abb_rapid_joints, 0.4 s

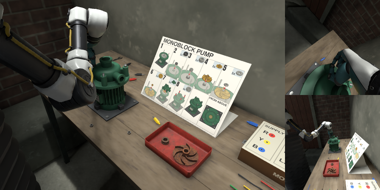R joints 22 22 96 43 -91 -40, 504 -301 193, -2 -10 -99, 69 72 -9, 4, tips 18 33 106, 18 60 108, 7 44 73, -10 40 66, -21 39 59. Torso joints 443. Base. Camera -315 -438 592, 82 -9 -57, -12 -99 -1
MoveAbsJ [21.9,22.1,96.0,42.5,-91.1,-39.7], vmax, fine, tool0;
g_MoveTo 3.8;
Set_thumb [17.6,33.2,106.1];
Set_index [18.3,60.4,108.0];
Set_middle [6.5,43.6,73.3];
Set_ring [-9.9,40.3,65.7];
Set_little [-21.3,39.1,59.3];
Set_torso [442.8];
Set_base [0.0,0.0,0.0];

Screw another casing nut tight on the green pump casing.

MoveAbsJ [28.9,22.4,86.5,51.2,-100.4,-59.7], vmax, fine, tool0;
g_MoveTo 0.0;
Set_thumb [17.8,36.8,103.8];
Set_index [19.1,53.8,105.0];
Set_middle [6.5,43.7,71.6];
Set_ring [-10.1,40.4,64.1];
Set_little [-21.3,39.2,57.6];
Set_base [0.0,-0.1,0.0];
